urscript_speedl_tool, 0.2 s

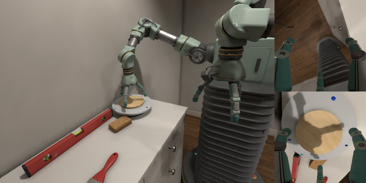R -68 378 772, 0 100 0, 68 0 -73, 142, tips 0 -89 142, 77 44 143, -77 44 143. L 259 251 419, 0 100 0, -82 0 57, 142, tips 0 82 147, 71 -41 147, -71 -41 147. Camera 471, -3 40 91, 100 8 0

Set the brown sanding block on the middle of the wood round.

speedl(in_tool([-0.178, 0.094, -0.023, 0.05, -0.02, -0.04]), a=5) # right
rq_move(0) # right
set_thumb([0.000, 0.000, 0.000]) # right
set_index([0.000, 0.000, 0.000]) # right
set_middle([0.000, 0.000, 0.000]) # right
speedl(in_tool([0.000, 0.000, 0.000, 0.00, 0.00, 0.00]), a=5) # left
rq_move(0) # left
set_thumb([0.000, 0.000, 0.000]) # left
set_index([0.000, 0.000, 0.000]) # left
set_middle([0.000, 0.000, 0.000]) # left
